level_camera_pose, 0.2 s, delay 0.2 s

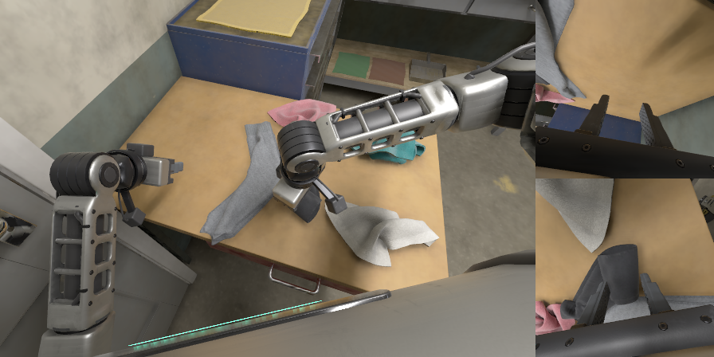R 71 471 255, 11 98 15, -59 18 -79, 47. L -227 432 313, 10 77 63, -99 0 16, 46. Base. Head -12 57. Camera 1339, 0 84 54, 100 0 0
R518618314511598515441518421047 L443608328510577563401500516046 B500500500 E500500

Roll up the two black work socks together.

R516618311525591533445542427050 E501500
